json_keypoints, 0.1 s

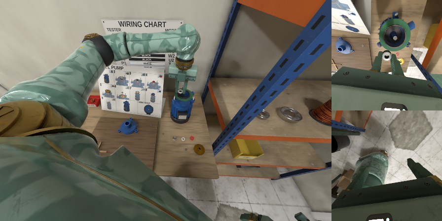R 257 -288 -13, 0 -1 -100, -12 -99 1, 110. L 494 231 252, -1 0 -100, 38 -93 0, 24. Base. Head 36 50. Camera 119 46 593, 52 38 -77, 59 -81 0
{"right": {"points": [257.7, -286.8, 107.4, 265.2, -223.3, -13.2, 249.8, -352.4, -12.1]}, "left": {"points": [495.2, 232.0, 372.5, 502.4, 211.1, 252.5, 485.8, 251.8, 252.4]}, "base": [0.0, 0.0, 0.000], "head": [0.630, 0.873]}

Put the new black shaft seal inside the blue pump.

{"right": {"points": [258.1, -287.0, 107.1, 265.5, -223.4, -13.4, 250.1, -352.5, -12.3]}, "left": {"points": [534.3, 233.0, 363.0, 539.5, 223.8, 243.0, 528.6, 242.2, 243.0]}, "base": [0.1, 0.0, 0.000]}
